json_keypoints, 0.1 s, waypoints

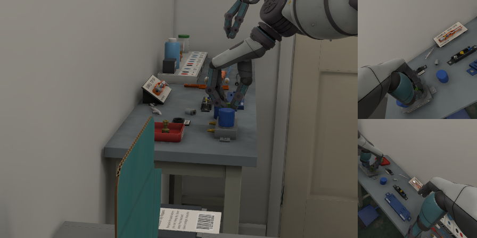R 593 -279 201, 0 0 -100, 100 0 0, 119, tips 21 -14 152, 30 130 154, 6 130 155. L 750 33 68, 0 1 -100, -96 28 0, 3, tips 22 -45 152, 34 -67 154, 9 -69 154. Base. Camera 1140 1418 418, -18 -95 -27, -98 18 3
{"right": {"points": [593.2, -278.6, 320.7, 523.7, -278.6, 200.7, 662.7, -278.6, 200.7], "thumb": [21.3, -13.6, 151.9], "index": [30.0, 129.6, 153.6], "middle": [5.7, 130.3, 154.5]}, "left": {"points": [749.7, 31.9, 188.1, 738.7, 35.7, 68.2, 760.4, 29.4, 68.1], "thumb": [21.5, -44.9, 152.3], "index": [33.8, -67.0, 154.4], "middle": [9.1, -68.7, 154.1]}, "base": [0.0, 0.0, 0.000]}

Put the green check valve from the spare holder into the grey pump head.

{"right": {"points": [593.1, -278.6, 320.8, 523.6, -278.6, 200.7, 662.6, -278.6, 200.8], "thumb": [21.2, -13.5, 151.9], "index": [30.0, 129.5, 153.6]}, "left": {"points": [749.6, 32.0, 182.9, 739.8, 35.1, 62.9, 759.1, 29.7, 62.9], "thumb": [21.7, -53.7, 149.5], "index": [32.6, -62.7, 153.3], "middle": [8.8, -64.0, 152.1]}, "base": [-0.1, 0.0, 0.000]}
